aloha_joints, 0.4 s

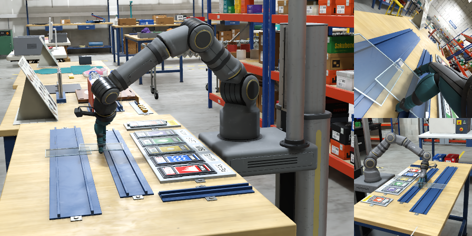R joints -32 40 -23 87 -23 67 121, 516 18 10, 5 0 -100, -10 -100 -1, 80, tips 12 -6 104, 18 87 105, 4 86 105. Torso joints 498. Base. Camera 648 1628 423, -22 -95 -20, -97 23 -2
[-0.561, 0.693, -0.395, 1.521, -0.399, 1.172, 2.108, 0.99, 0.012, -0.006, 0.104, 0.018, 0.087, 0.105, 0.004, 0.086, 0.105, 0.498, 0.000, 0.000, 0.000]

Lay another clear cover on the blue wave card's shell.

[-0.584, 0.632, -0.401, 1.529, -0.406, 1.228, 2.097, 0.81, 0.012, 0.000, 0.105, 0.018, 0.084, 0.106, 0.004, 0.085, 0.105, 0.498, 0.000, 0.000, 0.000]
